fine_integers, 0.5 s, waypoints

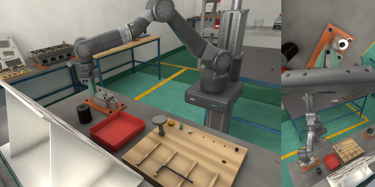R 614 -392 74, -1 1 -100, -84 -55 0, 13. Base. Camera 1056 329 465, -65 -60 -46, -65 76 -7
61422,-39194,7426,-27601,14931,190,1268,0,0,0

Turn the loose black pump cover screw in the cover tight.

61408,-39154,7363,-31235,-2746,173,1268,0,8,2
